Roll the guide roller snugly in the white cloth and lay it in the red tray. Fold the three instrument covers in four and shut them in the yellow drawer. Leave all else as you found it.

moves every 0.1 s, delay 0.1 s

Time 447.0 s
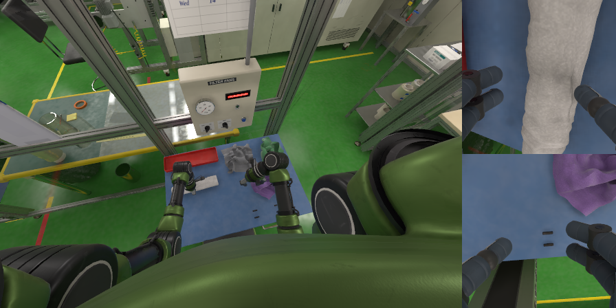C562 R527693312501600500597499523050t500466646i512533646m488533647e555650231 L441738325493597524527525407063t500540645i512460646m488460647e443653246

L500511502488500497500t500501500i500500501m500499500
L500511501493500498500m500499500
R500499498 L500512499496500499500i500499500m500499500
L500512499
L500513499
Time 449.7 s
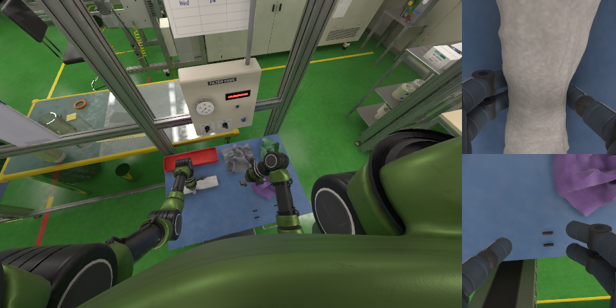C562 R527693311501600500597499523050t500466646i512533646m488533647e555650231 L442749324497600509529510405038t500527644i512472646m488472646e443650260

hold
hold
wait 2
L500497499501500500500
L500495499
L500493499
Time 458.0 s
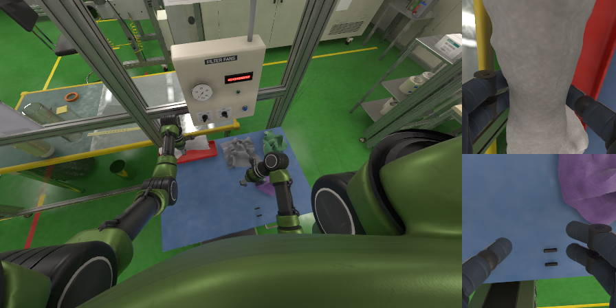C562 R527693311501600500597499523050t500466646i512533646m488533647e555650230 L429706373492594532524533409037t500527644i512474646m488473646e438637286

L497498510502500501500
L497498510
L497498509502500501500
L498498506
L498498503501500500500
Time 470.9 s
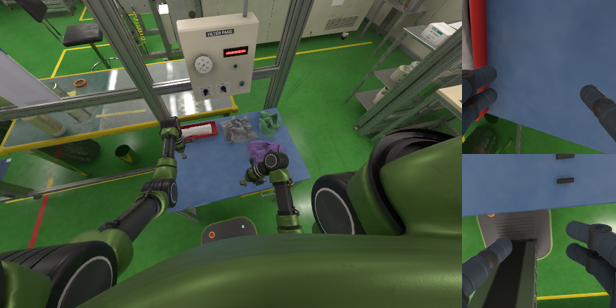C562 R527693311501600500597499523050t500466646i512533646m488533647e555650230 L429708369492595529525530408077t500548646i512454646m488453647e438639283

hold
hold
hold
hold
hold
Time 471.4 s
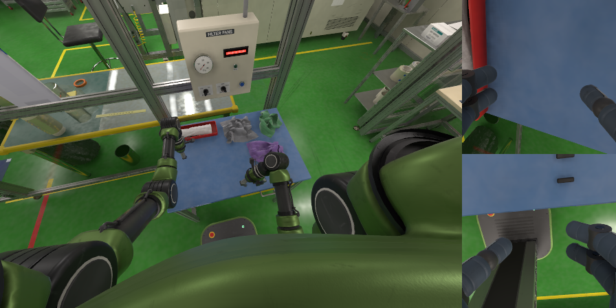C562 R527693311501600500597499523050t500466646i512533646m488533647e555650231 L429708369492595529525530408077t500548646i512454646m488453647e438639284

hold
hold
hold
R506503495504494498500t500505500i500495500m500495500
R513507493509488497500 L500499499
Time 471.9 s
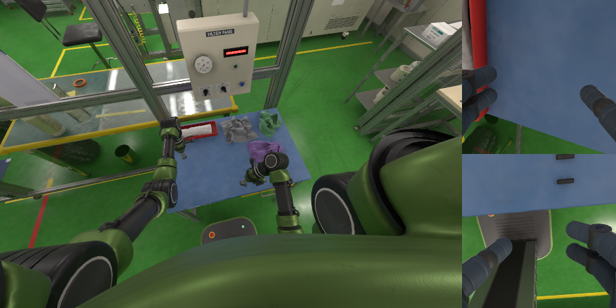C562 R528693311501600502596498526046t500468646i512531646m488531647e555650230 L429708369492595529525530408077t500548646i512454646m488453647e438639283

R518511491512483496500t500505500m500495500
R519512491513481495500t500502500i500499500m500499500
R520513491513481495500t500505499i500497500m500496500
R520513491513481495500t500502500m500498500
R519512491513482495500t500504499m500497499
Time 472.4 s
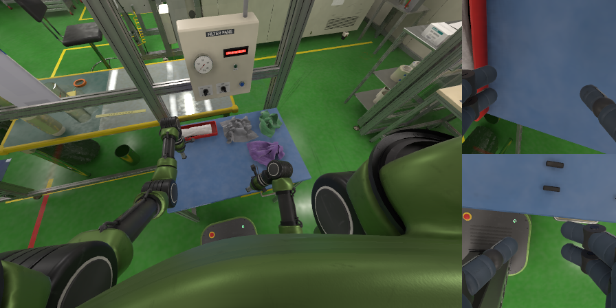C562 R535698308504598519587487547037t500473645i512527646m488526647e554646220 L429708369492595529525530408077t500548646i512454646m488453647e438639284

R513508493509487496500t500499500m500499500
R507503496505493498500t500499500
hold
hold
R500500499
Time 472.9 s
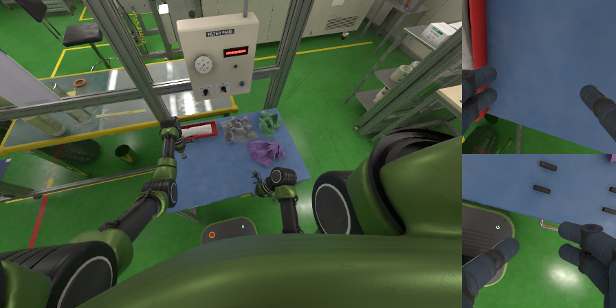C562 R539700307505596528581480556036t500473645i512526646m488526647e552643215 L429708369492595529525530408077t500548646i512454646m488453647e438639284

hold
hold
hold
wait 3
B499496500
B496486500
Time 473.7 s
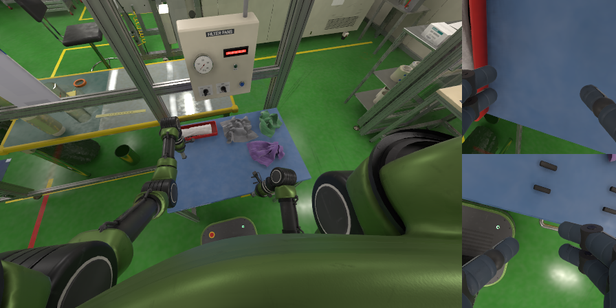C562 R539700307505596528581480556036t500473645i512526646m488526647e553643215 L429708369493595529525530408077t500548646i512454646m488453647e439639284

B492471500
R503500498 B489457500
B486447500
B485442499
B485443499
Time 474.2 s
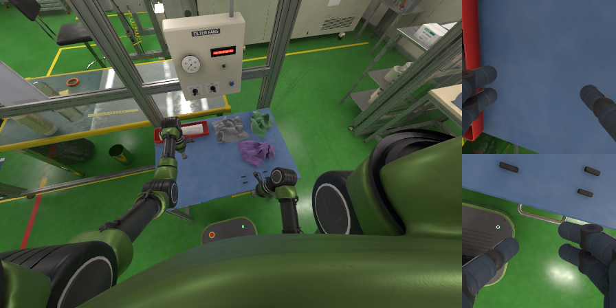C562 R539700307505596528581480555036t500473645i512526646m488526647e552643214 L430708369492595529524530408077t500548646i512454646m488453647e439639283

B487450499
R497499500 B490462500
B494476500
hold
hold
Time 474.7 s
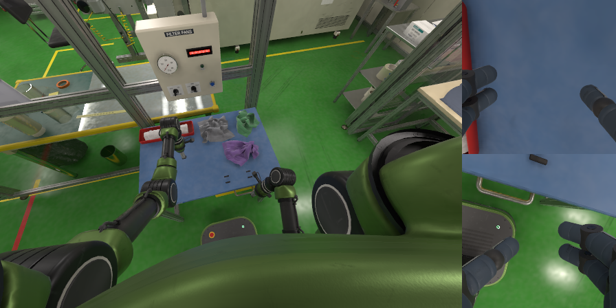C562 R537700307504596528581480556036t500473645i512526646m488526647e551643215 L427708369492595529525530408077t500548646i512454646m488453647e436639284

hold
hold
hold
hold
hold
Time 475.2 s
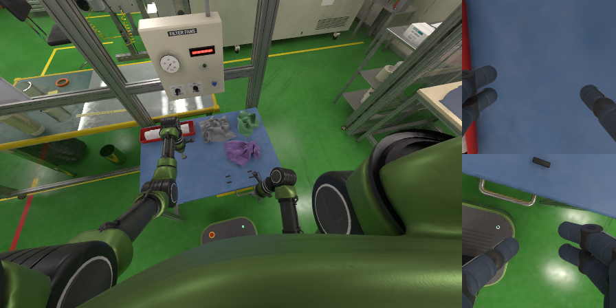C562 R538700307505596528581480556036t500473645i512526646m488526647e552643215 L429708369492595529525530408077t500548646i512454646m488453647e438639284

hold
hold
hold
hold
hold
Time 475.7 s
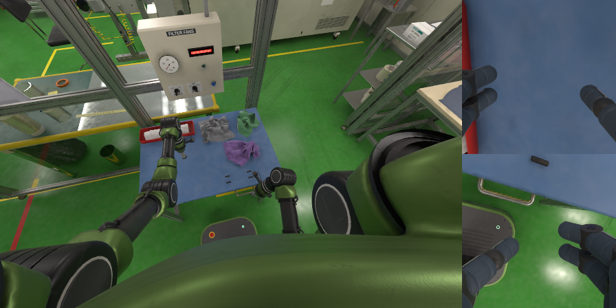C562 R539700307505596528581480555036t500473645i512526646m488526647e553643215 L429708369492595529525530408077t500548646i512454646m488453647e439639284

R491504500498495495500
R481509501496489490500
R473513502494484486500
R471515502494483485500
R473515501495483485500
